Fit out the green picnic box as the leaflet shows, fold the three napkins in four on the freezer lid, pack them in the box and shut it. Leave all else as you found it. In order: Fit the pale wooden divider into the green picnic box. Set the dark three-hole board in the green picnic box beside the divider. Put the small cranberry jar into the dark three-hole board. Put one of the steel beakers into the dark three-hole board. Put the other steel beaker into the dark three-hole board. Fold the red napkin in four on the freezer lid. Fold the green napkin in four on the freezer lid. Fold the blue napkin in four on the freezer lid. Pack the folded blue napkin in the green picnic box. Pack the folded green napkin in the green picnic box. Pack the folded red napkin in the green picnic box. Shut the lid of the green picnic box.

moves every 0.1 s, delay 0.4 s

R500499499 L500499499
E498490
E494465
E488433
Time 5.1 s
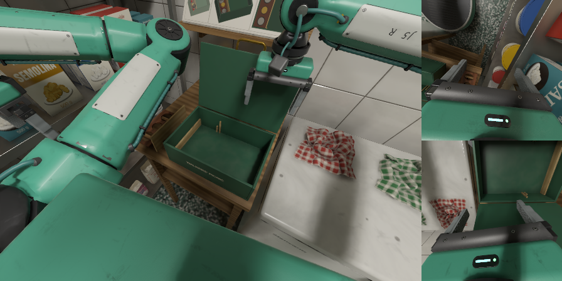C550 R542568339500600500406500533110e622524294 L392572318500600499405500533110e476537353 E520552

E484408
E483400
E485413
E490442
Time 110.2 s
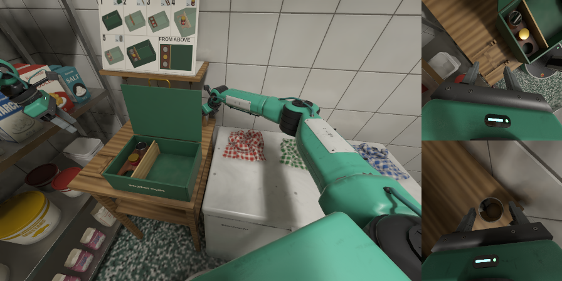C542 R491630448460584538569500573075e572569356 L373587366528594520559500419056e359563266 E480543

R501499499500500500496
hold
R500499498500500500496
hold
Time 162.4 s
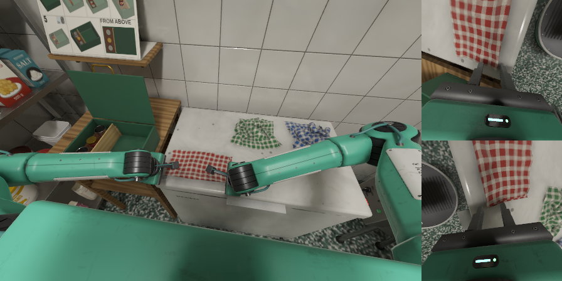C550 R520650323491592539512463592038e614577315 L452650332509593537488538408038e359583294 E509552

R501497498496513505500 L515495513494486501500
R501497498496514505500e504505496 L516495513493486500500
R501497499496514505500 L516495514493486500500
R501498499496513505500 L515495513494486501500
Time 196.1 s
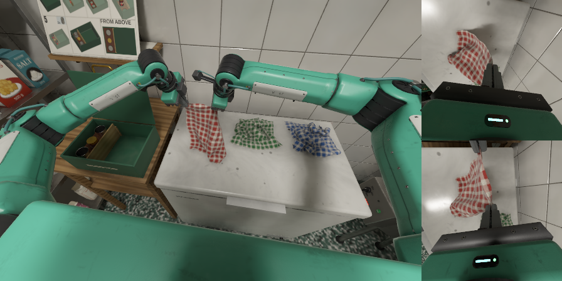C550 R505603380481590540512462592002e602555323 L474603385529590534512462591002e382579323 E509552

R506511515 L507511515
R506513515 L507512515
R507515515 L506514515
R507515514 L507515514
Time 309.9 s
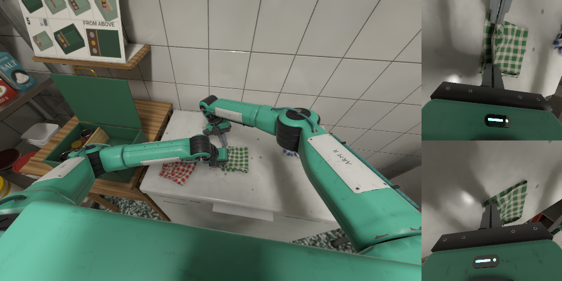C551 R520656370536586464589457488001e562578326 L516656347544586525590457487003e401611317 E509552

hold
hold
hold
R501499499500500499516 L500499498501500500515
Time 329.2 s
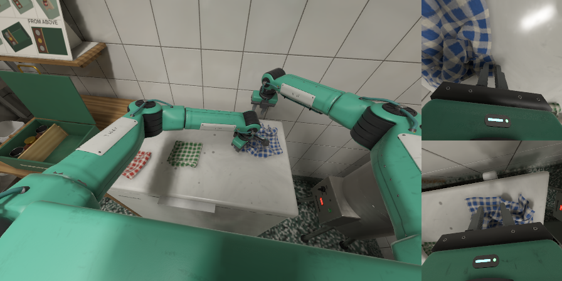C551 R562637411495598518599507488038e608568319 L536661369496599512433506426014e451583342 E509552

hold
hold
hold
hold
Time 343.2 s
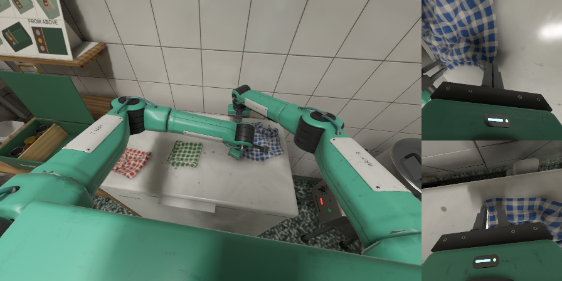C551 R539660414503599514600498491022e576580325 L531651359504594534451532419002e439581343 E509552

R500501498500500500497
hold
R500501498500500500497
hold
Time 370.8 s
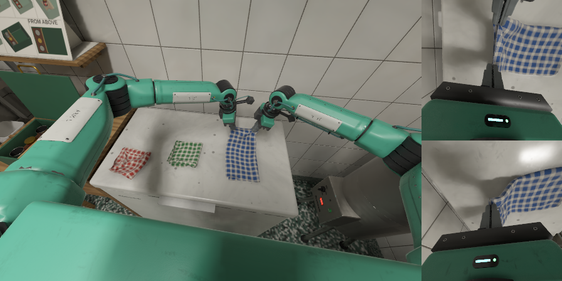C551 R553638380475596513488510401002e628577303 L528637384527596507488511401002e429565345 E509552

R499493481504499499500 L496492481504499500500
R499492481504499499500 L496492481504498500500
R500493481503499499500 L496493480503498500500
R500498481502499499500 L497498480503499500500
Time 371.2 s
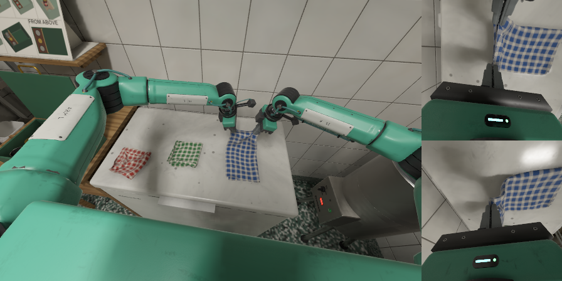C551 R553634373475595517490515402002e634575299 L527634376528595512490515402002e425562345 E509552

R500503481503499499500 L497503480503499501500
R500505481503499499500 L497505480503499501500
R500505481502499499500 L497505480503499500500
R500505481502499499500 L497505480503499500500
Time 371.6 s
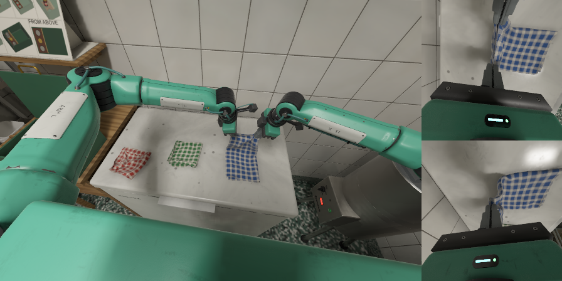C551 R552631366475594522492520402002e638574295 L527631369528594517492520402002e422559345 E509552

R500505481503499499500 L496505480502498501500
R500505481503499500500e507501490 L496505480502498501500e503501501
R501505481503499499500 L497506481503499500500
R501509483503499499500 L498509482503499500500
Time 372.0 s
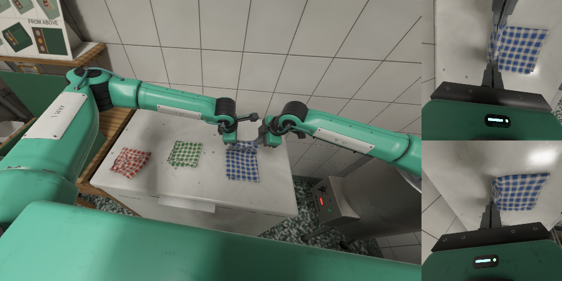C551 R552632357475593526494525403002e642575290 L527632360528593523493525403002e421560344 E509552

R500513485502499499500 L497513483502498501500
R501515486502499499500 L497514484502498501500
R501515486502498499500 L497515484503498501500
R500515485502498499500 L497515484
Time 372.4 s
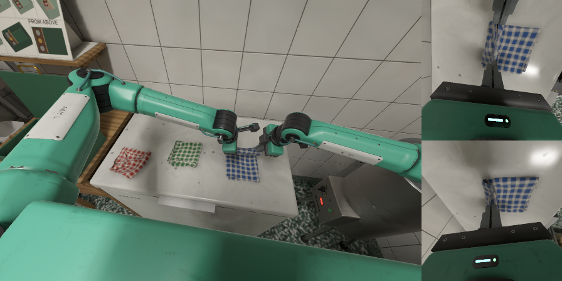C551 R552635349475592529496529404002e645576286 L526635352528592527495529404002e422561345 E509552

R500514486502499499500 L497514485502499500500
R501509491 L497508490
R501503497 L497503495
L497501498500499501500
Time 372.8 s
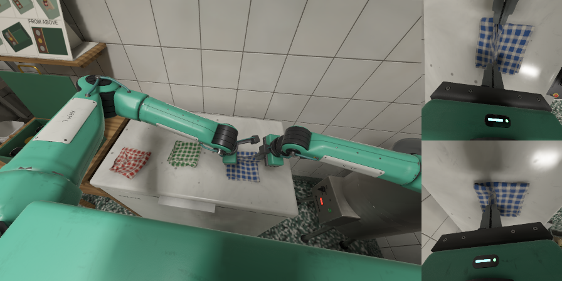C551 R552641343474591532498532405002e647579282 L526641345527591531498533405002e424566345 E509552

hold
hold
R502503496501501499500 L498503497501500501500
R502506493 L498506495
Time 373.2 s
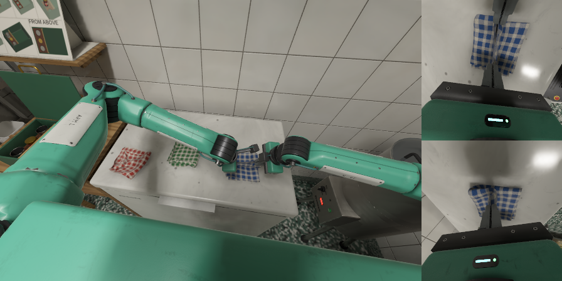C550 R551645340473591533499534406002e648582280 L526645341527591533499534406002e425570344 E509552

R501507493501501499500e501501498 L498507494501501501500
R501507493502501499500 L498507494
R501508493 L498508494501500501500
R501508493501501499500 L498508494502500500500
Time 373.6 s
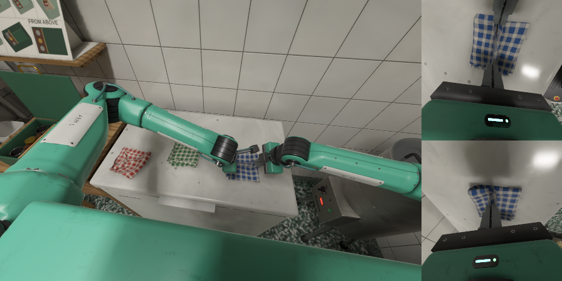C551 R551645339473591533499534406002e648582279 L526645341527590533499534406002e426570344 E509552

R501508493501501499500 L498508495e503503500
R501507493501501499500 L498507495501500501500e504503500
R501507493501501499500 L498507494501500501500e503506499
R501507493502501499500e500510493 L498507494502501501500e502505499
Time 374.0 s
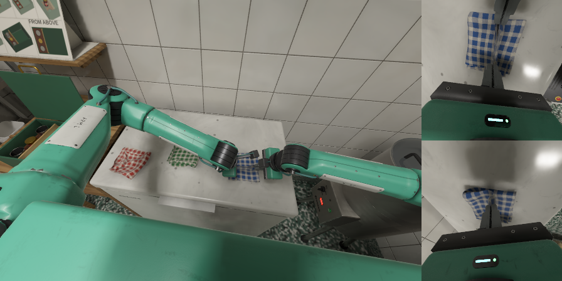C550 R552649336474590535498536407002e648584277 L526649338527590534498536407002e427573344 E509552

R501507493e500513491 L497506494
R501507493501501499500e500512491 L498506494502501500500
R501507493502501499500e499511491 L498507494
R501506494e499510492 L497507494501500501500
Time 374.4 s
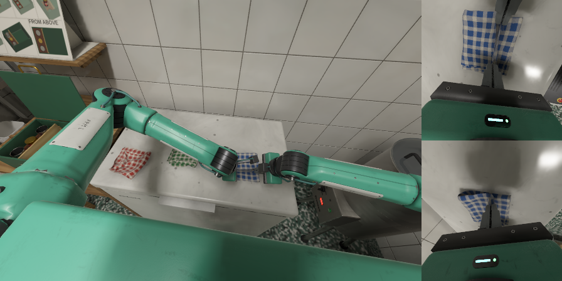C550 R552652333474589537497538407002e649586275 L526652336527589536498538407002e428575344 E509552

R501504496501501499500 L497504496501500501500
hold
hold
R500501499 L496501499
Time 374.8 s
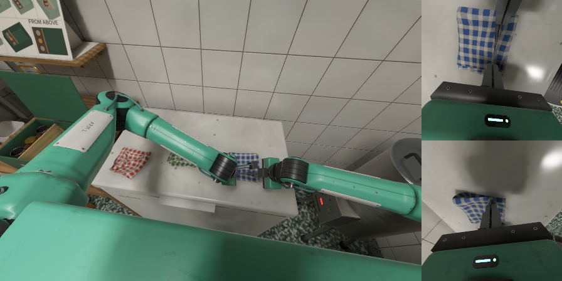C550 R552655331475588540497540408002e649591271 L527655334528588537496540408002e429578343 E509552

R498502498500500499500e498507498 L495502497500499501500
R498502497500499499500e497510496 L494502496500498501500
R498502497e497509496 L495501496
R499501498e498505498 L496501498
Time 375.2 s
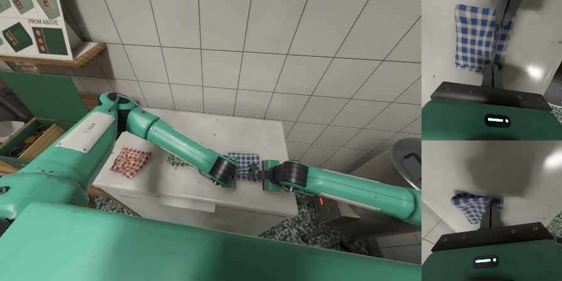C550 R552656330475588541496541409002e649592270 L526656333528588538496541409002e429578343 E509552

Re499502500
hold
hold
R500500499500500499516 L497500499500499501516
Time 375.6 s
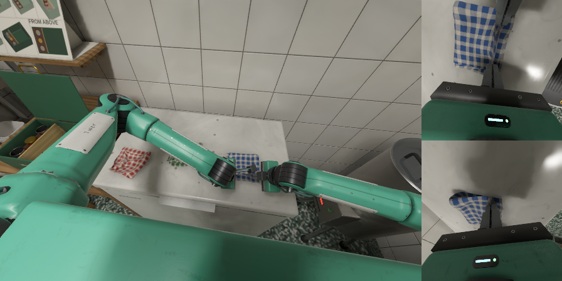C550 R551657329474588540497541409002e648596268 L526656332528588538497541409002e429579343 E509552

hold
L498500499500500500500
R499499500
hold
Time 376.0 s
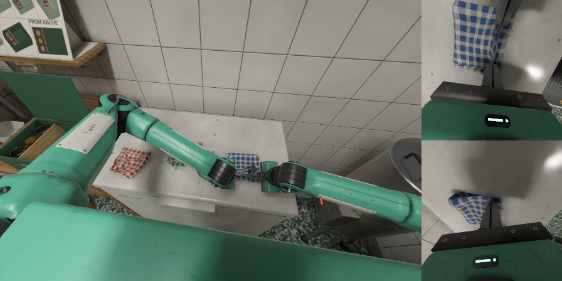C550 R551657329474588540497541409002e648596268 L525657332528588538497541409002e429579343 E509552

hold
hold
hold
hold
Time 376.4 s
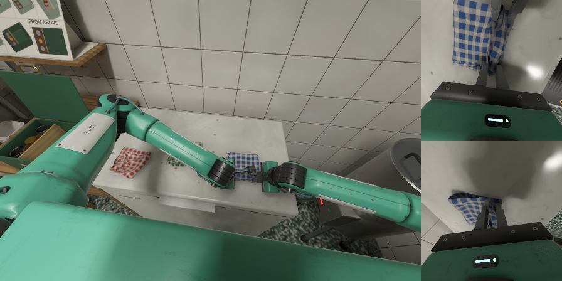C550 R551657329475588540498541409018e648596268 L525657332527588538497541409018e428580343 E509552

hold
R498499499
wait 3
R499494497499500500500 L499494497499500500500
R499489495498500500500 L498488495
R499487494498500500500 L497486495498500500500
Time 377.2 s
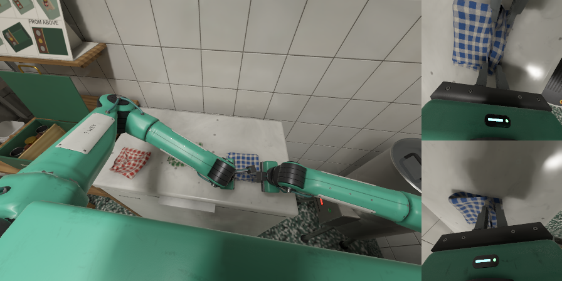C550 R551657329475588540498541409018e647596268 L525657332527588538497541409018e429580343 E509552

R499486495497500500500 L497487495497500500500
R499485500495500500500 L498486499496500500500
R499485504494501500500 L498485504494501501500
R499484505493501500500 L498485506492501501500
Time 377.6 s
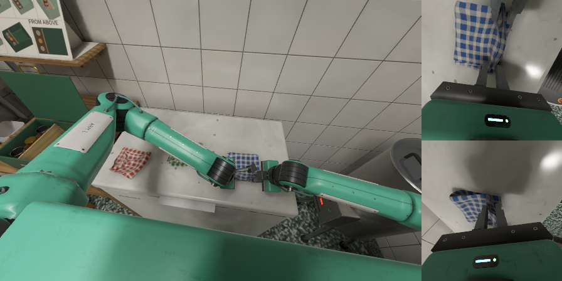C550 R551654328475589538498539408018e648595268 L524654331527589537497539408018e428578343 E509552

R499484505492500501500e497488515 L498484505492501500500
R499484505492501501500 L498484504493501500500
R499485505493501500500 L498485504493500501500
R499490502 L499490502e497491501
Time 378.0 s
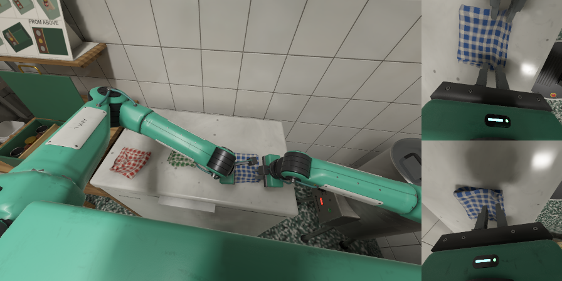C550 R551648329475592532497532405018e648593271 L524648332527592530496532405018e426574344 E509552

R499496500499500500500 Le499494501
hold
hold
L499500499
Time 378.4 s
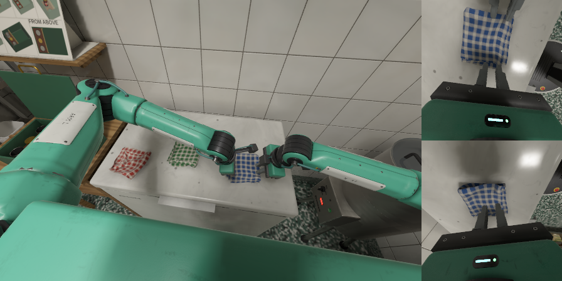C551 R550641331475594522496521402018e647588277 L524641334526594519496521402018e422568344 E509552

hold
L499500500
L498501500
hold
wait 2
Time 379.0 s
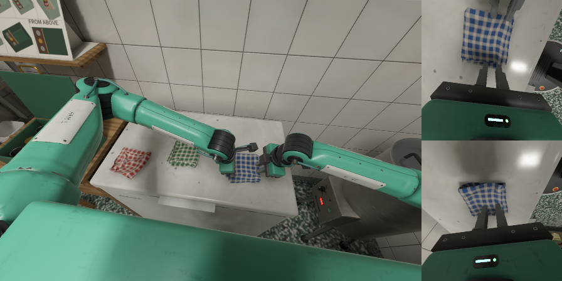C551 R550641331475594521496521402018e647588277 L523641334526595519496521402018e422566344 E509552

R500501509496500500528 L501501509496501500528
R501502519492500500500 L503502519492502501500
R500502524491501500500 L503502523491502501500
R500502523491501500500 L503502522491502500500
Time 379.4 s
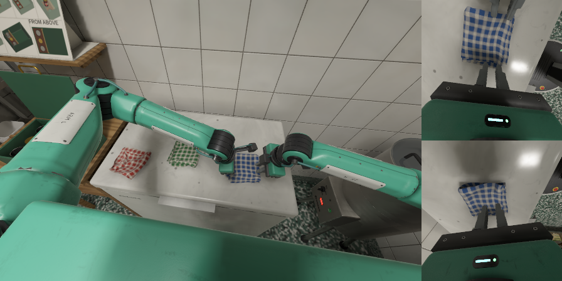C550 R550641331475594521496521402018e647588277 L523642334526595519496521402018e422567344 E509552

R500501521491500501500 L503502522491502500500
R500500520491500501500 L503502521491502501500
R500501521491501500500 L504501521491501501500
R501502521492501500500 L504502521491501501500
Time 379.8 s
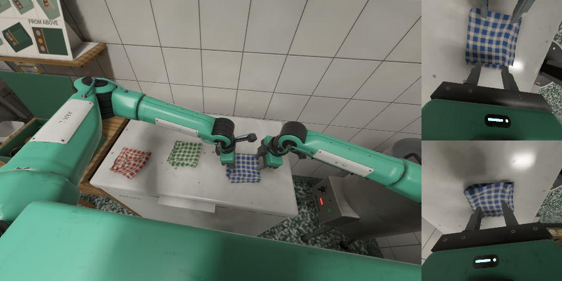C551 R551642338475596512495511401046e643588282 L524643341526596509493512401046e421566344 E509552

R501506518495500500500 L502507518
R501511515499500500500 L501511515
R501513512 L502513512
R502512511 L502512511
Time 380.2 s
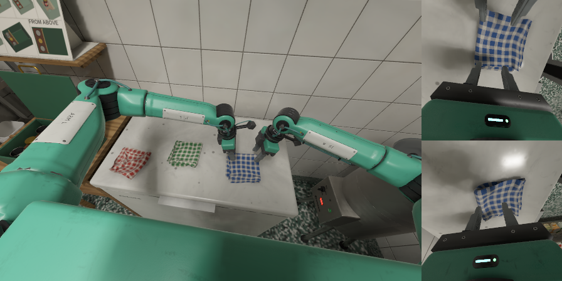C551 R551643348474596498494497400046e637588290 L526644351525597495491497400046e423568344 E509552

R501507507 L500507507
L499501502500500500500
hold
hold
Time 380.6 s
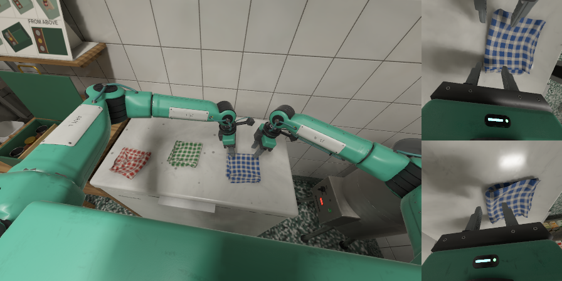C551 R552648356473596494494492400046e633590294 L527649359525596490490492401046e426571344 E509552

hold
hold
hold
L500499499
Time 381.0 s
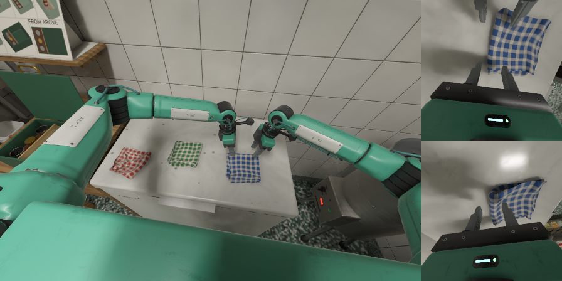C551 R552650357474596494494492400046e632591294 L527650361525596490490492401046e427572344 E509552

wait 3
R500508498 L500507498
R500516497 L500515498
R500518496e498505499 L500519498
R501517496 L501517498
R501512497 L500512498
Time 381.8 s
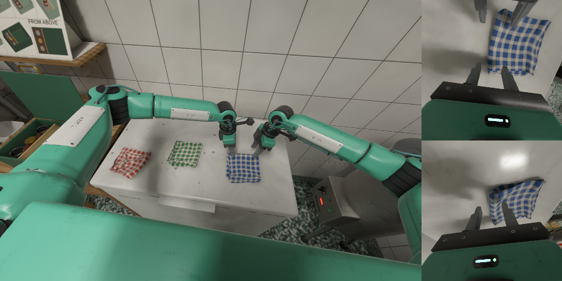C551 R552650357474596494494493400046e632591294 L527650361525596490490492401046e427572344 E509552

R500506498 L499506499
R499503499 L499503499
R499503499 L499503499
hold
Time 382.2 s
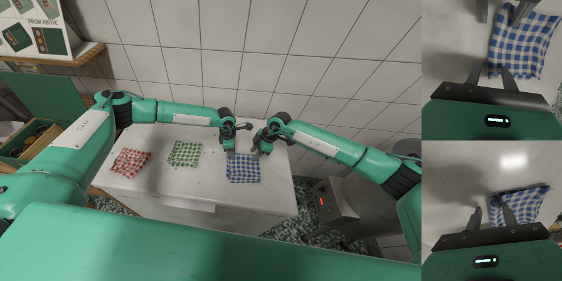C551 R552657356474596494494493400046e632593293 L527658360524596490490492401046e429577343 E509552

hold
hold
hold
R499502499499500500497 L499502499499500500497
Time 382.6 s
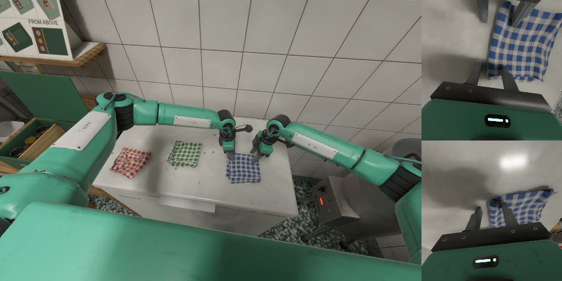C551 R553660356474596494494493400046e631594293 L527660360524596490490493401046e429578343 E509552

hold
R499502499500500500497
L500502499500500500497
R499501499499500500497
L500502498499500500497
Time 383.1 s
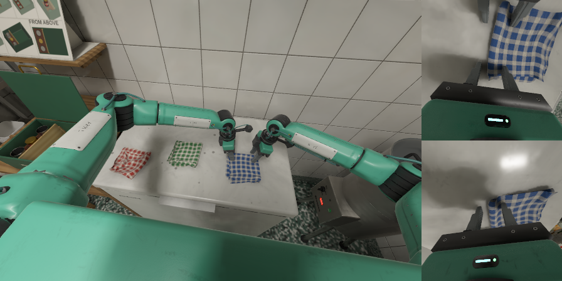C550 R553660356474596495494493400042e631594293 L527660361525596491490493401043e429578343 E509552

R499501498499500500497
L499502498499500500497
R499501498500500500497
L499502498500500500497
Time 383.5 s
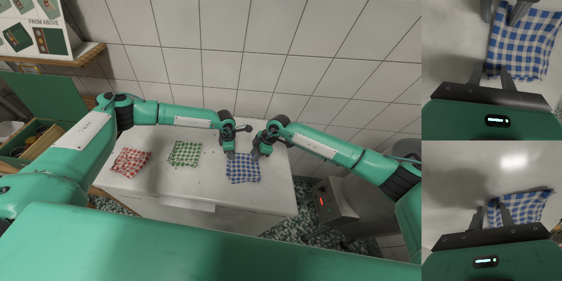C550 R553660357474596495494493400036e631594293 L528660361525597491490493401040e430578343 E509552

R499501499499499500497
L499502498499500500497
R499501499500500500497
L500502499500500500497
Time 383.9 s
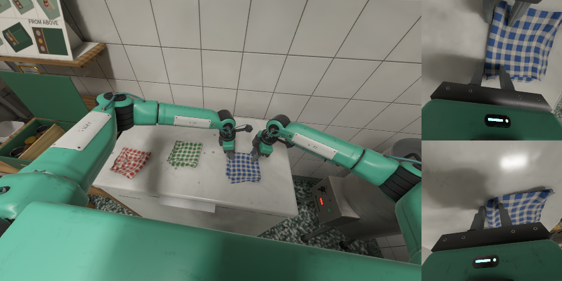C551 R553660356474596495494493400031e631594293 L527660360525596491490493401031e429578343 E509552

R499501499500500500497
L499501499500501500497
R499501499500500500497
L499502500500500499497
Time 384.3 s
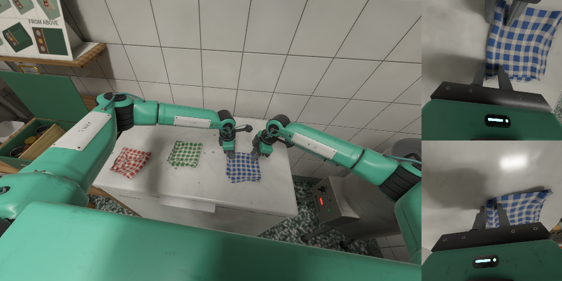C550 R553660356474596494494493400025e631594293 L527660360525596490490492401026e429578343 E509552

R500501499500500500497 Le502499501
L499502499500500500497
R500501499500500500497
L499502499500500500497
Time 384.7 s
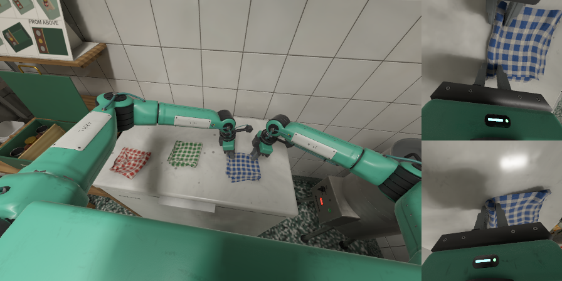C550 R552660356474596494494493400019e631594293 L528660360525596490489493401020e430578343 E509552

hold
L499502499500499500497
hold
hold
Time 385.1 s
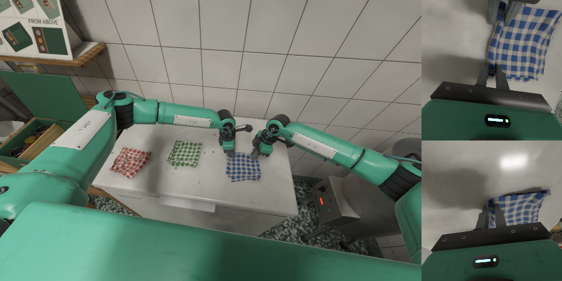C550 R553659356474596494494493400014e631594294 L528660360525596490489492401018e430577344 E509552

R499501499500500500495 L499502499501500501495
hold
R500501499500500500496 L498502499500500500500
hold
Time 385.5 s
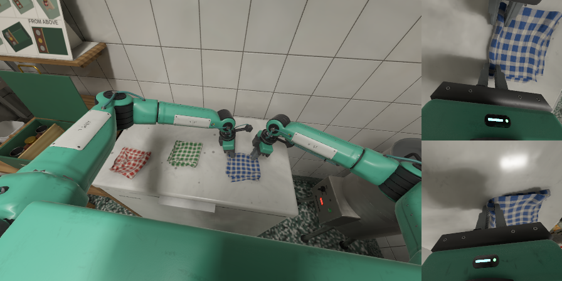C550 R553659356474596494494493400014e631594293 L528660360525596490490492401014e430577343 E509552

L498502499500500500496
hold
R500501498500500500497
hold
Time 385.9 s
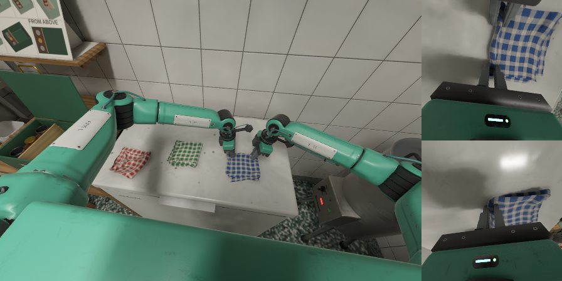C550 R552659356473596494494493400011e631594293 L528660360525596490490492401011e430577344 E509552

R500501499500500500497
R500501499500500500497
R500501499500500499497
hold
R500501499500500500495 L498502500500500500490
hold
L498502499
hold
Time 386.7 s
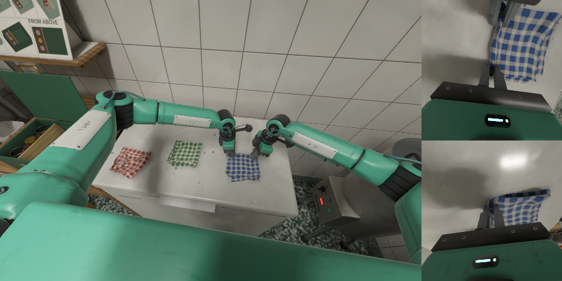C550 R552659356473596494494492400010e631594293 L528660360525596490490492401011e430577343 E509552

hold
R501501499500500499490
hold
R502501498500500500500
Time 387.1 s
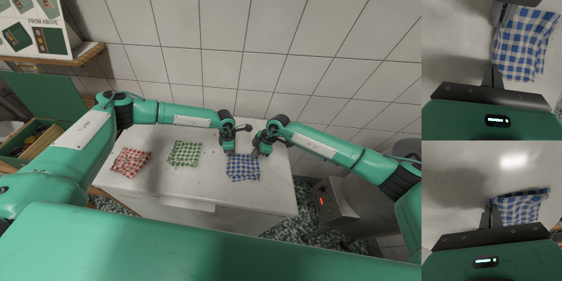C550 R552659356473596494494492400004e631594293 L528660360526596490490492401003e429577343 E509552

hold
R501501499
R501500499 L498501499501500501500
R501495498501500499500 L498496499502500501500
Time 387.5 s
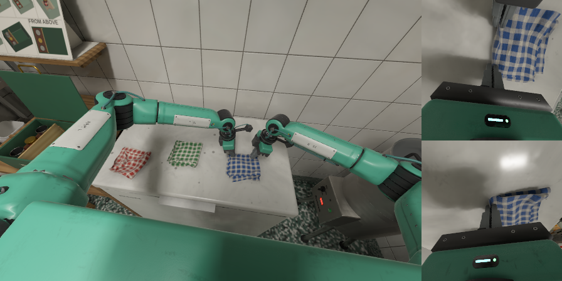C551 R552659356474596494494492400002e631594294 L528660360526596490490492401003e429577343 E509552

R501489498502501499500 L498489498
R501485498503501500500 L497485498502499500500
R501483498503500500500 L497484498503499500500
R501483498503501499500 L498483498503499500500
